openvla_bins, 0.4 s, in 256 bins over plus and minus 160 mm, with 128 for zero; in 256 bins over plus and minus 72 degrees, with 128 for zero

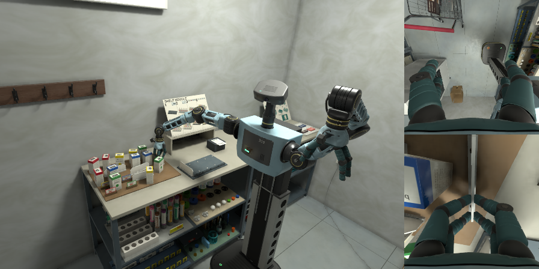R -311 167 1817, -6 91 40, 57 -30 77, 0, tips 19 -5 130, 19 8 130, -19 8 130, -19 -5 130. L 392 98 795, -6 91 41, -62 -35 70, 112, tips 19 66 131, 19 -66 131, -19 -66 131, -19 66 131. Base. Camera 969, 6 -91 -40

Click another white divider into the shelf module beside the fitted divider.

135 71 98 128 128 128 0 128 128 128 128 128 128 128 128 128 128 128 128 128 128 128 128 128 128 255 128 128 128 128 128 128 128 128 128 128 128 128 128 128 128
